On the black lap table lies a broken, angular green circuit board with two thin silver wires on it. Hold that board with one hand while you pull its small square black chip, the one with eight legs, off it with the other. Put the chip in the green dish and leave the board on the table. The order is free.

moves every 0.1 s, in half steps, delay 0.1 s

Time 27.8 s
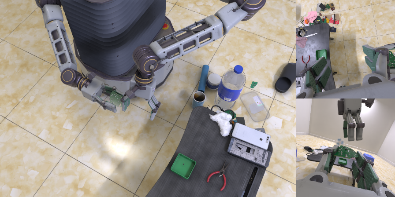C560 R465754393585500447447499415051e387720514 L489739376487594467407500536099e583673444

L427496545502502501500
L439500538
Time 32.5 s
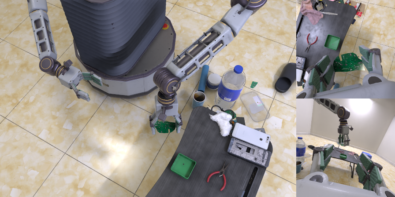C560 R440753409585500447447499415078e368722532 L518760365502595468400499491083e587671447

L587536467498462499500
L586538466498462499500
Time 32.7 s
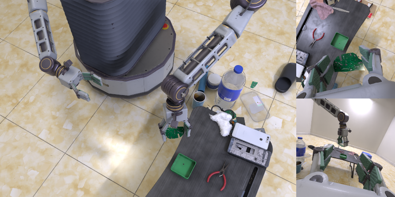C560 R440753409585500447447499415078e368722532 L527765361506595469403499477083e587672448

L586538466500462500500
L586536466501462498500
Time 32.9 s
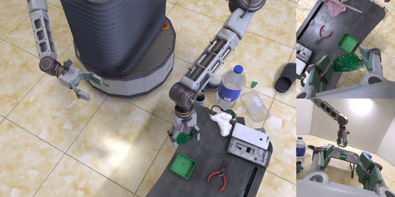C560 R440753409585500447447499415078e368722532 L537769357511595470407498463083e586675449

L585536468499462497500
L583538467498462499500
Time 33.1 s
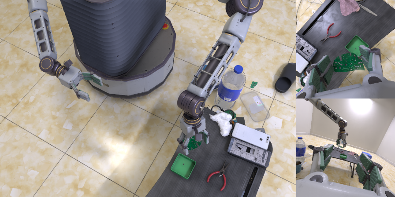C560 R440753409585500447447499415078e368722532 L547774353515595472414499449083e585679449

L579544469500462500500
L576552472500462500500
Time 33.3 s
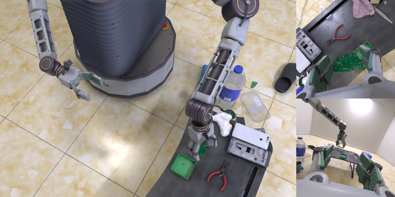C560 R440753409585500447447499415078e368722532 L556778349519595475422499437083e583684450

L564560477499462497500
L550564483499462497500
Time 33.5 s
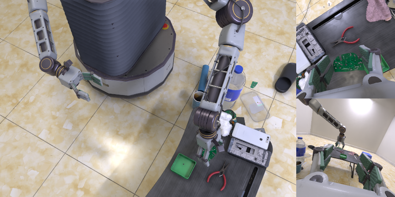C560 R440753409585500447447499415078e368722532 L564785346522595478432499427083e578689449

L532564490498466499500
L515556497498474499500
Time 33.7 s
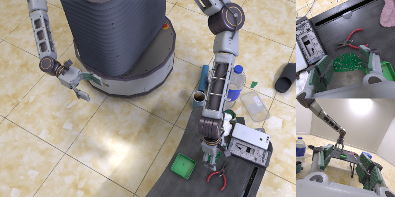C560 R440754409585500447447499415078e368722532 L570793344525595482443500418083e572695446

L504544502499484497500
L497530501
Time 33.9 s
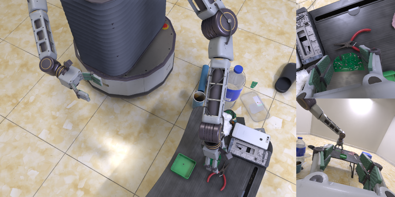C560 R440754409585500447447499415078e368722532 L571799344527595484451499413083e566699444

L496518500
L497508501
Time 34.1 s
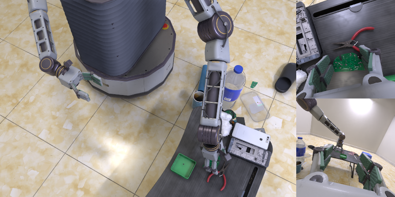C560 R440753409585500447447499415078e368722532 L571802344528595484452500412083e563702443

L499500502
hold
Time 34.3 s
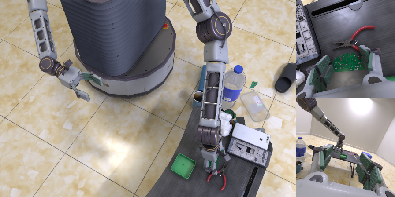C560 R440753409585500447447499415078e368722532 L571803344528595484452500412083e562702443

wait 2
L500496500499500502516
hold
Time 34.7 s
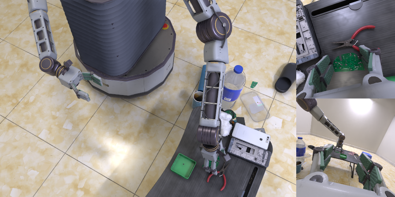C560 R440754409585500447447499415078e368722532 L571803344528595484452500412083e562702443

hold
hold
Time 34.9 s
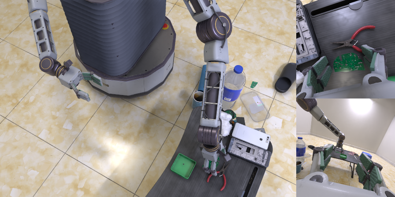C560 R440754409585500447447499415078e368722532 L571804344527595484452499412099e562702443

L499486502
L499470502
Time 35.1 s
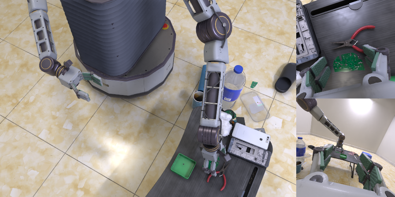C560 R440754409585500447447499415078e368722532 L571803344527595484452499412099e562702443

L499450502500500500513e529478504
L495432504
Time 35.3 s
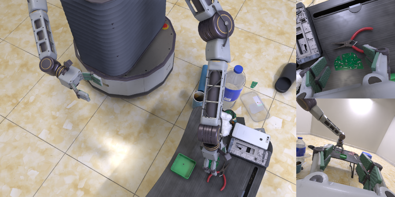C560 R440753409585500447447499415078e368722532 L571800344527595484452499412099e564701444

L492420507
L488416510
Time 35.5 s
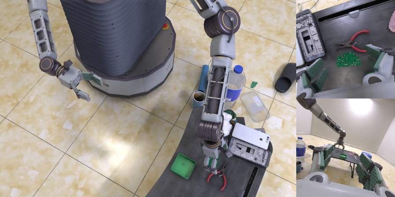C560 R440754409585500447447499415078e368722532 L570792345527595484452499412112e569698445

L486422509
L486430509
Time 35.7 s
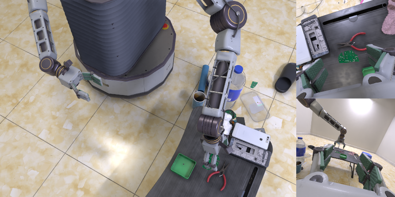C560 R440753409585500447447499415078e368722532 L568784346527595484452499412112e574693446

L489442508
L490454506
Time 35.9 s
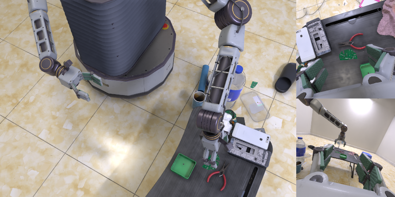C560 R440754409585500447447499415078e368722532 L567777346527595484452499412112e577690447

L493468505
hold
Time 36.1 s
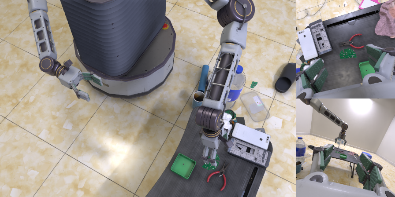C560 R440753409585500447447499415078e368722532 L566773347527595484452499412112e579687447

hold
hold
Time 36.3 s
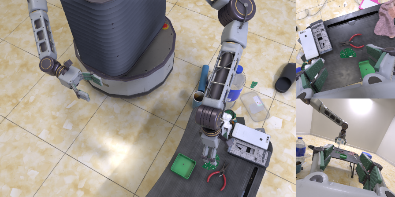C560 R440753409585500447447499415078e368722532 L566772347527595484452499412112e580686448

hold
hold
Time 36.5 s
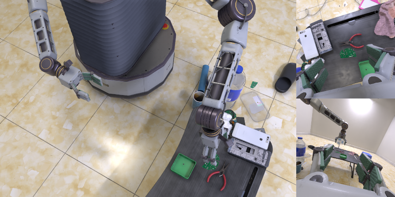C560 R440754409585500447447499415078e368722532 L566772347527595484452499412112e580686448

hold
hold
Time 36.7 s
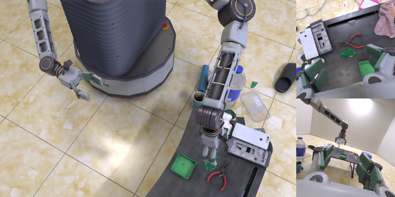C560 R440753409585500447447499415078e368722532 L566772347527595484452499412112e580686448

hold
hold
